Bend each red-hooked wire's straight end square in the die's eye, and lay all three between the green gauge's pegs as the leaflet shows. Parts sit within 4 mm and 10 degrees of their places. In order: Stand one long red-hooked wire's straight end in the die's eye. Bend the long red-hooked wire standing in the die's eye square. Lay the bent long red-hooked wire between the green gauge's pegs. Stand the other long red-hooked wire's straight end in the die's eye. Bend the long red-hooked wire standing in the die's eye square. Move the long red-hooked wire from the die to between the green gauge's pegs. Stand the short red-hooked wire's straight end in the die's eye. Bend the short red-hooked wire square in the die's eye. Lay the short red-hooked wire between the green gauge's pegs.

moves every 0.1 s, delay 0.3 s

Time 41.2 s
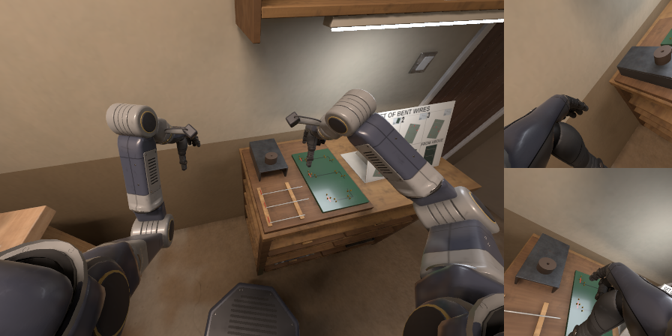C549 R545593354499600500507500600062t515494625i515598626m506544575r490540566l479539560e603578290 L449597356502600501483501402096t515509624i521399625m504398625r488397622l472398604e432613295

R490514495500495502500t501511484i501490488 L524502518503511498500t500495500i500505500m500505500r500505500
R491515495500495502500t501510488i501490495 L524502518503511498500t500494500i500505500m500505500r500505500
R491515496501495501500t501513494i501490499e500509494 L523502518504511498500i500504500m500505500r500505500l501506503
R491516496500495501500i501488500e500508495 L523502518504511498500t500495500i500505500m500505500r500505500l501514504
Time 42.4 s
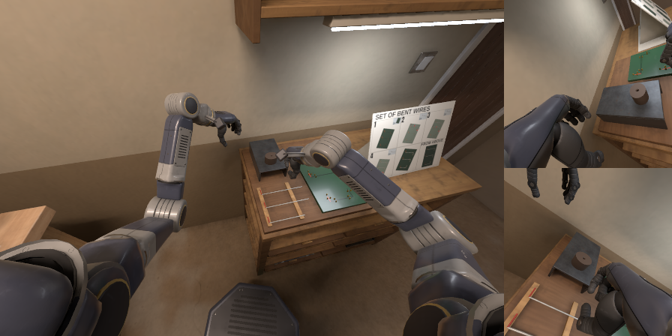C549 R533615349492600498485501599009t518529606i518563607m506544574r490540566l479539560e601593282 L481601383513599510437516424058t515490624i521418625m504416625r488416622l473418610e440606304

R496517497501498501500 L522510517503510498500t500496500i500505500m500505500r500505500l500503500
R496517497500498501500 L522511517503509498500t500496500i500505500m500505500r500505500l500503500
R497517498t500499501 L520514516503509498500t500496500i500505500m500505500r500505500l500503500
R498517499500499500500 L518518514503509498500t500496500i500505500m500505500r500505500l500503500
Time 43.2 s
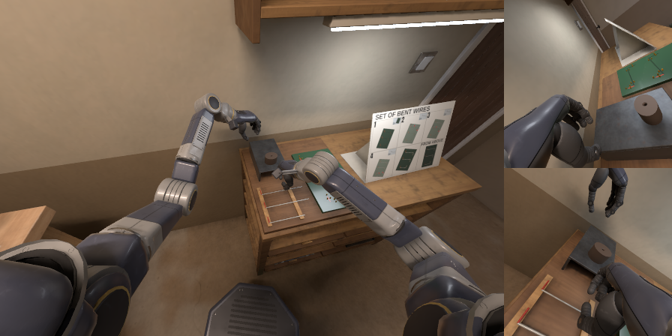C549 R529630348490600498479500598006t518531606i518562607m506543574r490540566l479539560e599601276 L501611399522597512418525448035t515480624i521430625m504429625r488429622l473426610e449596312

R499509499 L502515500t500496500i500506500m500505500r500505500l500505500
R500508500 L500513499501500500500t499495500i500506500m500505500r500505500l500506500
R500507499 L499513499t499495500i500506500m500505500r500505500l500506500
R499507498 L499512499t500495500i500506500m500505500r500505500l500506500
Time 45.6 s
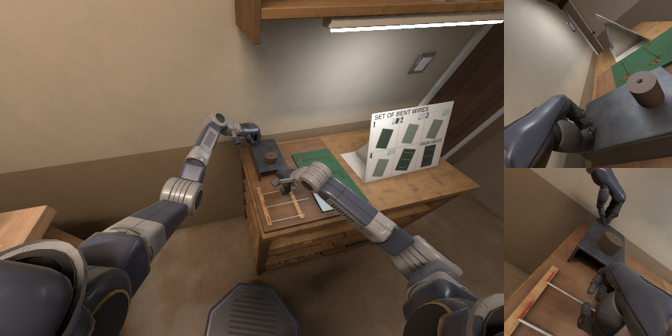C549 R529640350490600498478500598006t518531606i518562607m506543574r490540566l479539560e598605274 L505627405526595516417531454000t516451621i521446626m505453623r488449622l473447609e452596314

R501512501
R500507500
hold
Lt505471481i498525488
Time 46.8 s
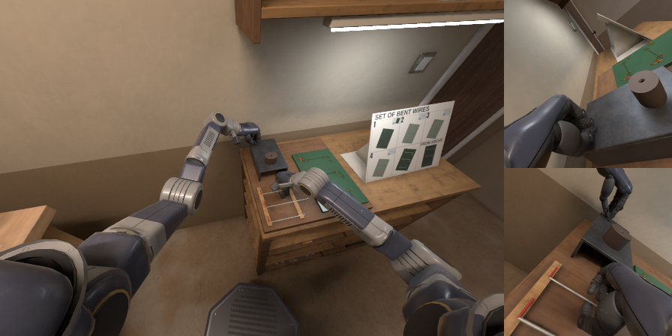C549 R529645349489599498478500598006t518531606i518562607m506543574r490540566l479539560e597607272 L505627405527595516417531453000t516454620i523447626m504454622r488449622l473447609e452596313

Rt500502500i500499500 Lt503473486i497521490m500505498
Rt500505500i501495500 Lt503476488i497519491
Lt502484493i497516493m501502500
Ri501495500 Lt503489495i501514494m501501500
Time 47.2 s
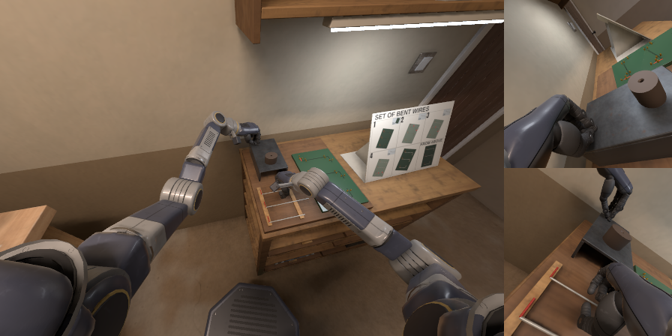C549 R528645349489599498478500598006t518531606i518562607m506543574r490540566l479539560e597607272 L505627405526595516417531453000t516452620i523447626m504454622r488449622l473447609e452596313

Rt500502500i500495500 Lt503492497i502513495m501501500
Ri500495500 Lt502494499m501500501
Rt500502500i500495500 Lt501495499i498512496
Rt500502500 L500500500500500500500t501496498i499511496m500500501
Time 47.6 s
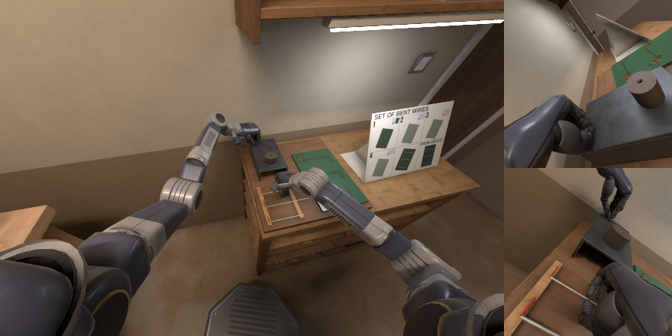C549 R528645349489599498478500598000t518536607i519557608m506543574r490540566l479539560e597607272 L505627405526595516417531454000t515450620i521446626m504453622r488449622l473447609e452596313

Rt500504500 Lt501497498
Rt500500499i500499499 Li500511496
Rt500501498i500498498m500500498r500500498l500500498 Lt500497498i499509497m500499501
Rm500500497r500500497l501500497
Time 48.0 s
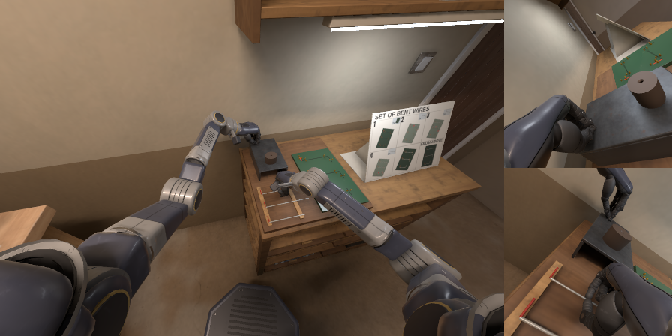C549 R528645349489599498478500598000t518538607i519552608m506543574r490540566l479539560e597607271 L505627404527595516417531454000t515451621i522446627m504453623r488449622l473447609e452596313

Rt500503499i500497499m500500497 Lt500500499i499507498
R500495499t501505499i501495498m500500497r500500497l501501498 L499505497499500501500t499507501i500502499m499497502
R500488499t501505498m500500497r500500497l500500498 L499510495
R499478501500501503500t500506497i501494496m500500497l500500498 L498515493498501502500t498506501
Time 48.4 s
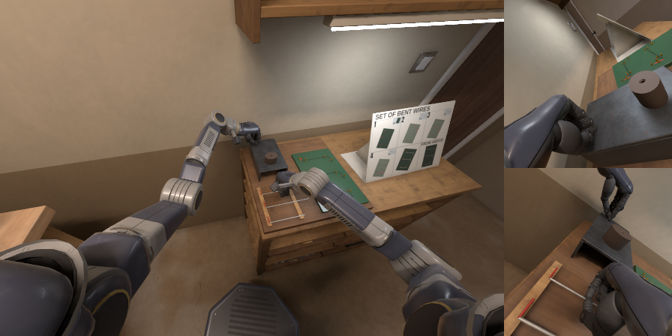C549 R528645348489599498478500598000t518538605i519552607m506543572r490540564l479539557e597607271 L505627404527595516417531454000t515452620i523447626m504453623r488449622l473447609e452596312

R499469502500502506500m500500497r500500497l500500498 L498519493497501503500
R500465505500505513500m500500497l501501498 L499521493t499502501i499504499
R500465509500508520500t501506497m500500497r500501497l501501498e504501494 L499521493496501502500t500497500i498507498m501500501
R500465511499508524500 Lt500495500i498508498m501501501
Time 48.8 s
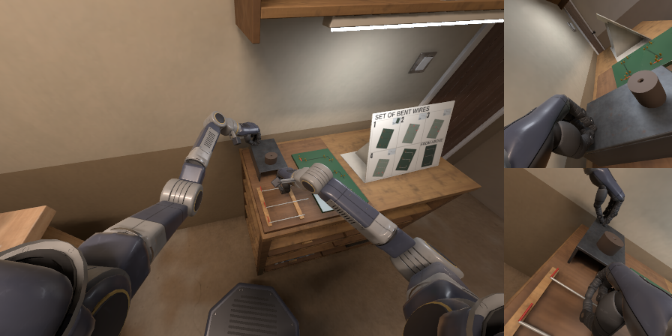C549 R528640349488599498479499598000t518538606i519552608m506544568r490540561l479539555e598606272 L504627404526595517417531454000t515456620i523446626m503452623r488449622l473447609e452597312

R500465511499508525500m500501498l500501498
R500466510500509525500m500501498r499501498 Lt501496500i499508497
R499466509500509524500 Li499508497
R499468510500508524500 Lm500502500
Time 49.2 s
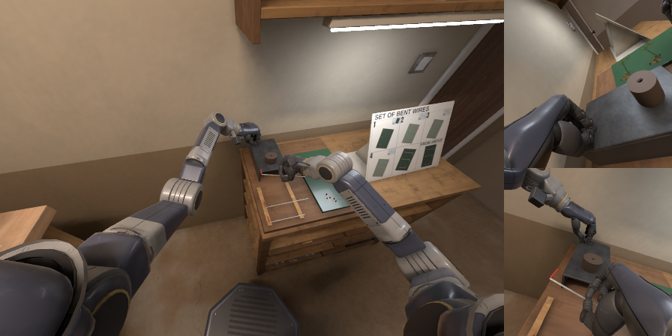C549 R527624352461592500489495599000t518539606i519552608m506544565r491541558l479540553e599606271 L504627404526595516417530454000t515454620i522446627m504451624r488449622l473447609e452597313

R498470512499507525500r500502499l499501500e493508495
R497474514499504526500e493506498
R496478515499501526500
R495484517499498526500
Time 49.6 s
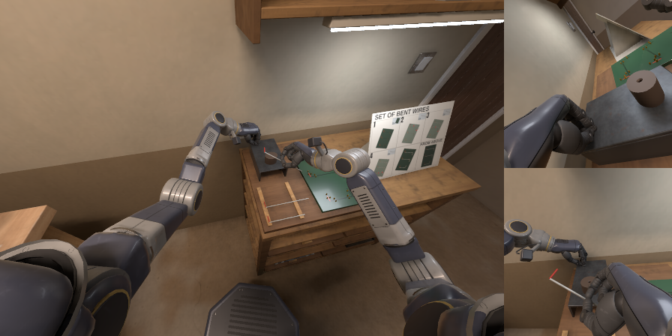C549 R526606358427568508506495600000t518539606i519552608m506545563r490542556l479541551e596610267 L504627404526595516417530454000t515453621i523446627m504450624r488449622l473447609e452597313

R494488520499495525500
R494492521499492524500
R494495521500491524500
R494497521500491524500
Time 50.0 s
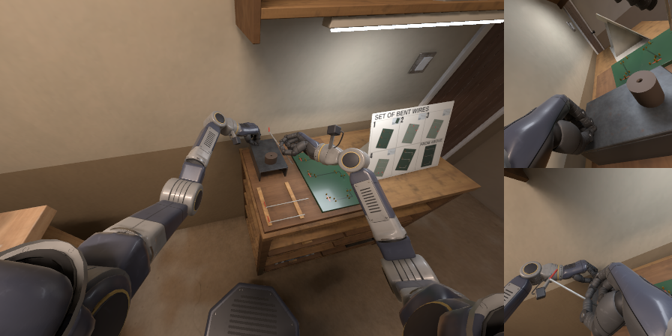C549 R523597364408540508508499600000t518539606i519552608m506545563r490543556l478542551e592613268 L504627404526595516417530454000t515453621i523446627m503450624r488449622l473447609e452597313

R493500519500491522500
R493503517500492520500
R494507516500493517500
R497506510500496511500
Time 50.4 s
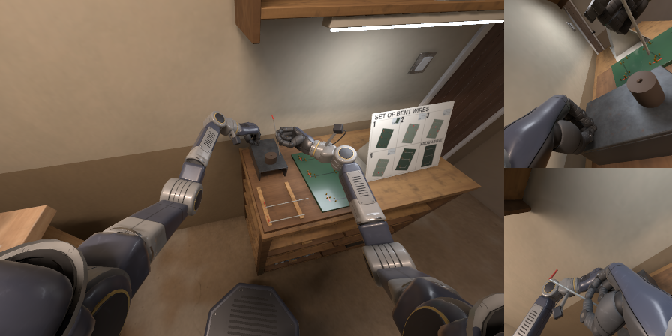C549 R520592373400500493493500600000t518538606i519552608m506545563r490543556l478542551e584614275 L504627404526595516417530454000t515453621i523446627m503450624r488449622l473447609e452597313

R499502504
hold
hold
R501503499
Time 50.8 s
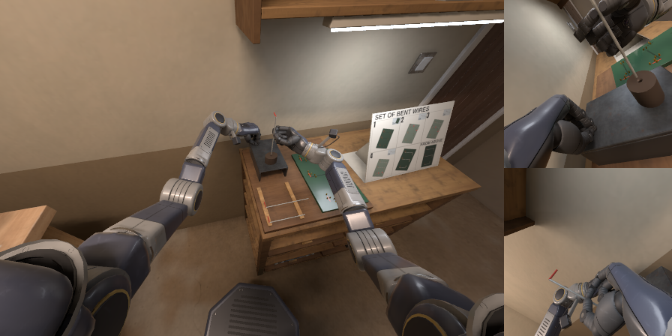C549 R518594378403479484484497599000t518538606i519552608m506545563r490543556l478542551e576612283 L504627404526595516417530454000t515453621i523446627m503450624r488449622l473447609e452597313

R502505499
R502505500
R501504500
R499505500
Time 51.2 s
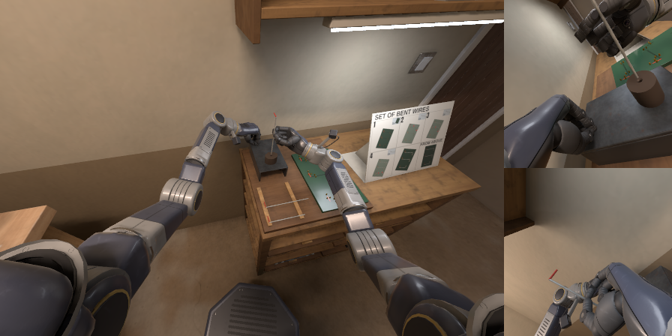C549 R519594378403479484485497599000t518538606i519552608m506545563r490543556l478542551e576612283 L504627404526595516417530454000t515453621i523446627m503450624r488449622l473447609e452597313

R499507501
R500511501499500500500
R500515501
R500517501499500500500
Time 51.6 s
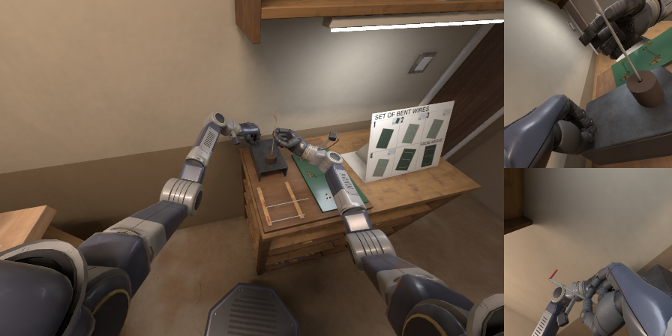C549 R519596378403480484485497599000t518538606i519552608m506545563r490543556l478542551e575613282 L504627404526595516417530454000t515453621i523446627m503450624r488449622l473447609e452597313

R499516501498500500500
R499509501
R500503501
hold
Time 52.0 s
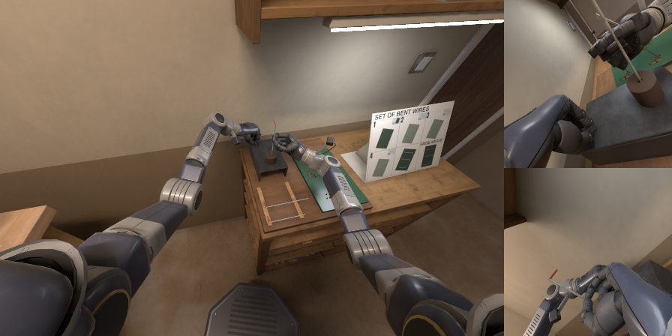C549 R519602378403479485485499599000t518538606i519552608m506545563r490543556l478542551e574613283 L504627404526595516417530454000t515453621i523446627m503450624r488449622l473447609e452597313

hold
Rt500504498i501495497
Rt500501499i500498499
Rt500499500i500501500
Rt500498500i500502500
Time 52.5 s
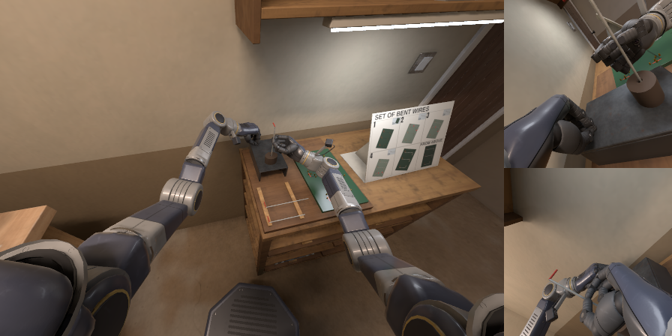C549 R519604378403479485485500599000t518538606i519552608m506545563r490543556l478542551e573613283 L504627404526595516417530454000t515453621i523446627m503450624r488449622l473447609e452597313

Rt500496500i499504500
Rt500492500i499510500m500499503r500498502l501499502
Rt500495501m500498505r500499504l500499503
Rt500497500m500498507r500498507l501498505
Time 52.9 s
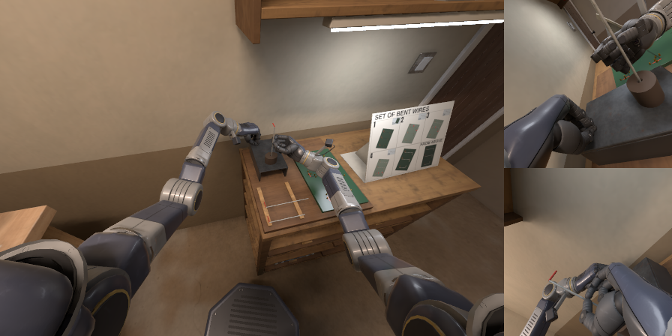C549 R519604378403479485485500599000t518537606i519553608m506545563r490543556l478542551e573613283 L504627404526595516417530454000t515453621i523446627m503450624r488449622l473447609e452597313

R501500501500500499500m500500506l500499503
R509496506502501497500m500501506r500500504l500500503e507493507
R515490514504501496500r500500502l500500502e509485514
R507485526506501493500r500500502
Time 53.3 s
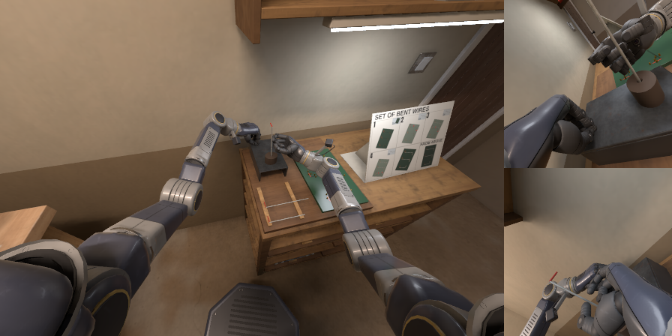C549 R519604378403479485485500599006t517531606i518562608m506542569r490541561l478540555e573613283 L504627404526595516417530454000t515453621i523446627m503450624r488449622l473447609e452597313

R493480534508502490500l501500501
R480477530509503489500r500500502l501500501
R473478519509503489500r500499501
R475483505508502491500l500499501
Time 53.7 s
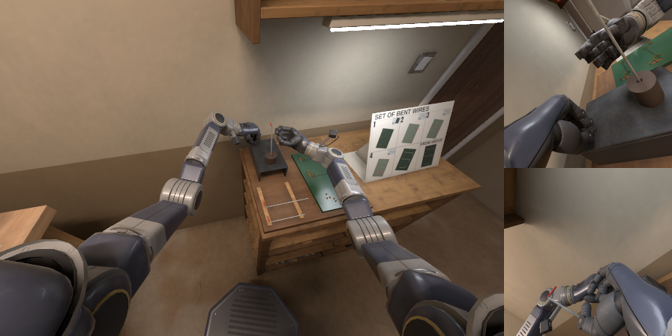C549 R522599387402489485486494599007t517531606i518562608m506543574r490541565l478540558e575607289 L504627404526595516417530454000t515453621i523446627m503450624r488449622l473447609e452597313

R480488492507502493500
R486492479510502495500
R491495471515501496500e508522478
R493499469519500496500
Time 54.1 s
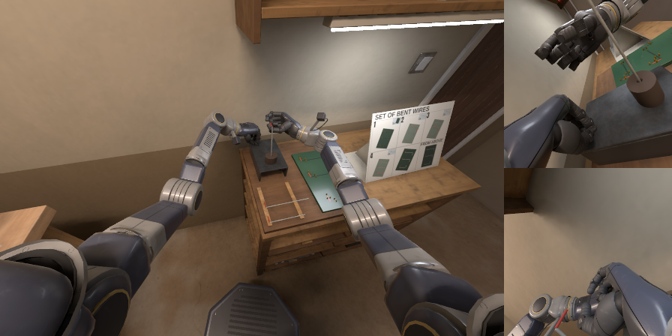C549 R512591392401505488487483598007t517531606i518562608m506543574r490540566l479540559e572599297 L504627404526595516417530454000t515452621i523446627m503450624r488449622l473447609e452597313

R490503465521498495500
R488506464522499495500t501493503
R488509467523500495500t501491503
R488513469523500495500t501490503
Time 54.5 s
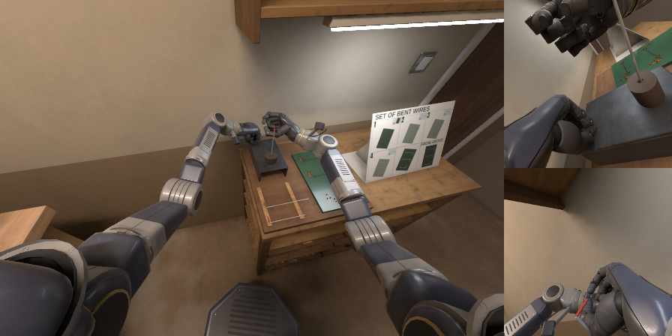C549 R509589383401514492487464592001t517537604i518562608m506543574r490540566l478539559e575607288 L504627404526595515417530454000t515453621i523447626m504451623r488449622l473447609e452597312

R488516470523500496500t501489503
R489519472522501496500t501489503 Lt501497500i498509497
R490522474522501496500t500490502e492515479
R491525476523500496500
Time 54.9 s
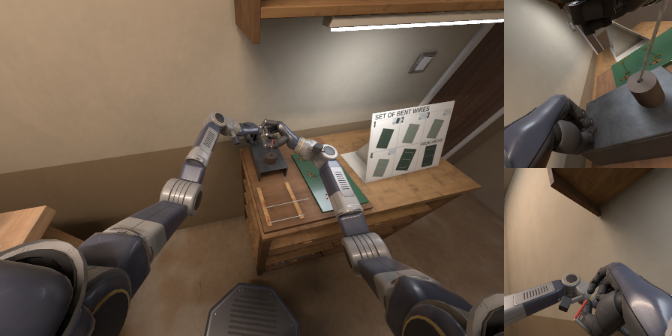C549 R506592369403526498481433572003t518535606i518562608m506543574r490540566l478539559e573615281 L504627404526595516417530454000t515452621i523447626m503451624r488449622l473447609e452597312

R492527479523500496500t501491501
R492529482522501497500 Lm501503500
R493532484522501497500t500492501
R494533487522500497500t500493500
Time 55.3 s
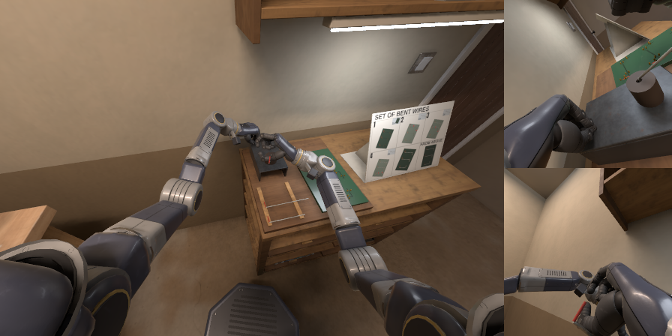C549 R503599360406533508474414545006t518532606i518562608m506543574r490540566l478539559e570620274 L504627404526595516417530454000t515451621i522446627m503449624r488449622l473447609e452597313

R495532490521500497500
R496530493518500498500
R498526496514500499500t500493500
R499519499508499500500
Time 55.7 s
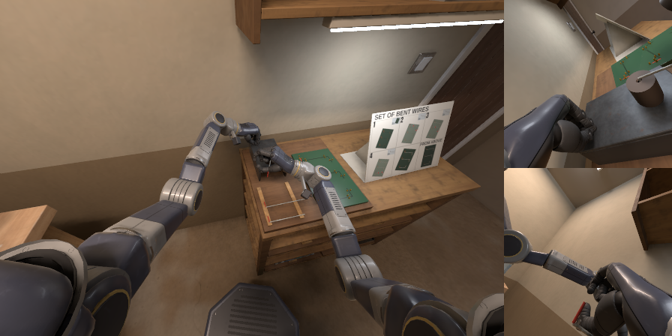C549 R502608355409536520466407514008t518530606i518562608m506543574r490540566l478539559e567623270 L504627405526595516417530454000t515451621i522446627m504449624r488449622l473447609e452597313

R499511500
R503498502
R509487503498499502500t500494501e507497504
R521482506498497501500t499498501
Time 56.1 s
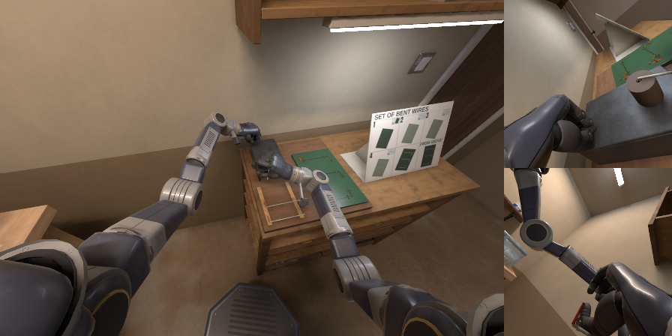C549 R501614353410536526462408497009t518529605i518562608m506543574r490540566l478539559e566623270 L504627405526595516417530454000t515451621i522446627m504449624r488449622l473447609e452596314

R532487508497496499500t500506501
R534501508496496498500t500508500
R530515509497497498500
R524525509498497499500
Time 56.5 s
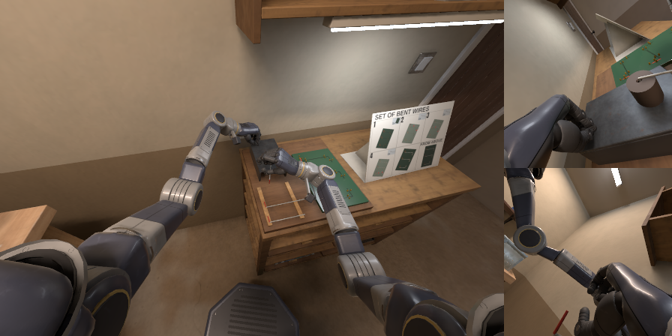C549 R508609354410537523462408498015t518523606i518562608m506543574r490540566l478539559e569622271 L504627404526595516417530454000t515451621i522446627m504449624r488449622l473447609e452597313

R517528507498497499500
R509518504
R502506502
hold
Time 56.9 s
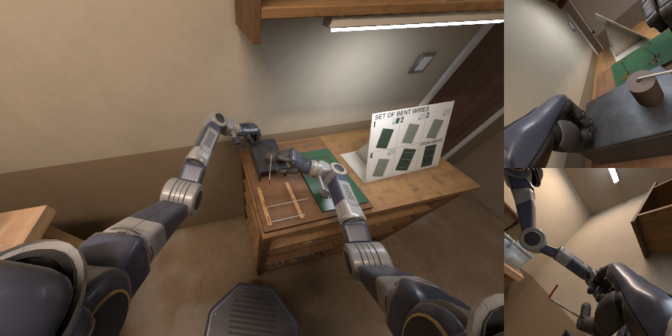C549 R520616358410539517460408500007t518531606i518562608m506543574r490540566l478539559e573617277 L504627404526595516417530454000t515451621i522446627m504450624r488449622l473447609e452597313

hold
R500501500
hold
hold
R500502500
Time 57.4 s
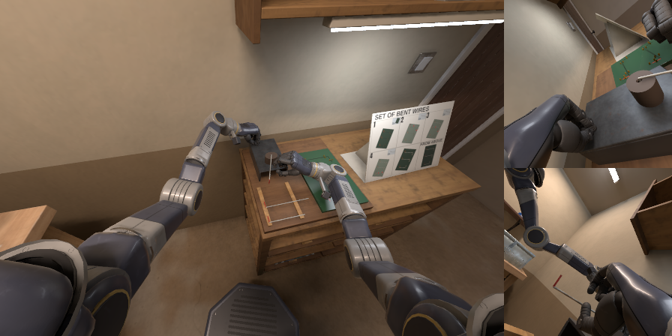C549 R521619358410540516459409500007t518531606i518562608m506543574r490540566l478539559e574616279 L504627404526595516417530454000t515451621i522446627m504450624r488449622l473447609e452597313

hold
R500501501
hold
hold
R497502502499495499500
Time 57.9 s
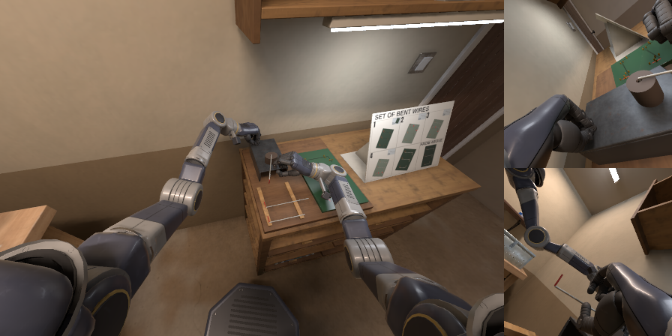C549 R521620358410540516459409501007t518531606i518562608m506543574r490540566l478539559e574616279 L504627404526595516417530454000t515451621i522446627m504450624r488449622l473447609e452597313

R493503504498491499500
R492504504498493499500
R492504502499496499500
R492504501
R492504501
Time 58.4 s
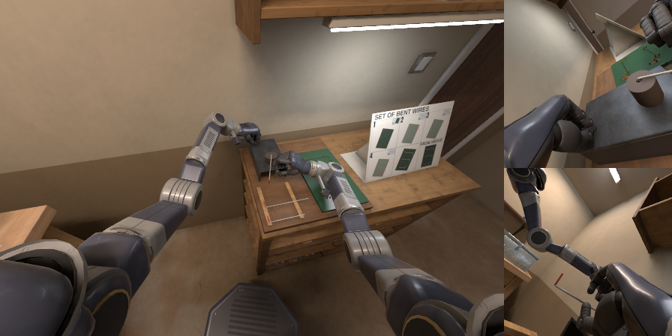C549 R520620358409541511459409499007t518531606i518562608m506543574r490540566l478539559e573612284 L504627404526595516417530454000t515451621i522446627m504450624r488449622l473447609e452597313

R495503501
hold
hold
hold
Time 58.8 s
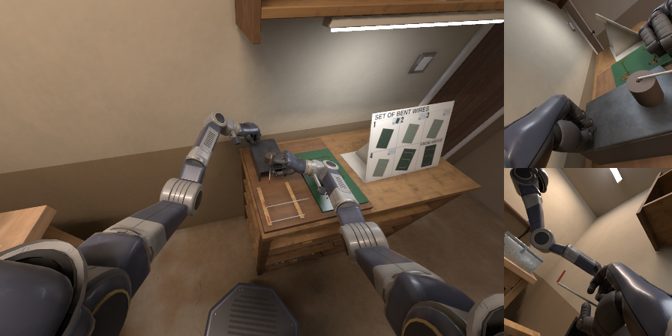C549 R517622359409542505458409498007t518531606i518562608m506543574r490540566l478539559e571610287 L504627404526595516417530454000t515451621i522446627m504450624r488449622l473447609e452597313

hold
hold
R500500500
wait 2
Rt499501500i500495500
Rt499502500
Rt500502500i501495500
Rt500503500i501494499
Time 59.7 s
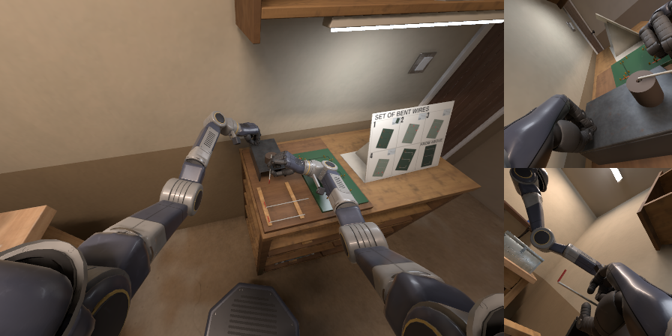C549 R516622359409542505458409498007t518531606i518562608m506543574r490540566l478539559e571611287 L504627404526595516417530454000t515451621i522446627m504450624r488449622l473447609e452597313

Rt500503500
Rt500503500i500495500
R500500501t500503500
Rt500503500
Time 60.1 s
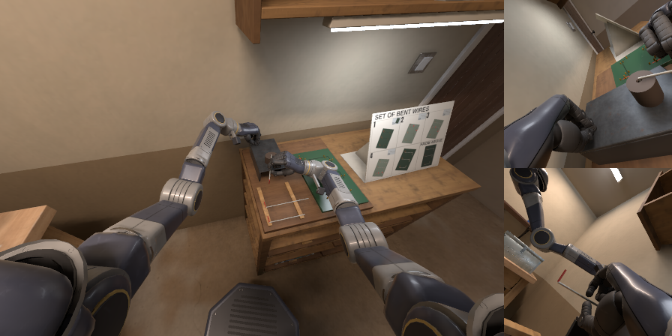C549 R516622359409542505458409498000t517534606i519555608m506543574r490540566l478539559e571611287 L504627404526595516417530454000t515451621i522446627m504450624r488449622l473447609e452597313

Rt500504500i500500499
Rt500504500
Rt500505500
Rt500501499i500497499
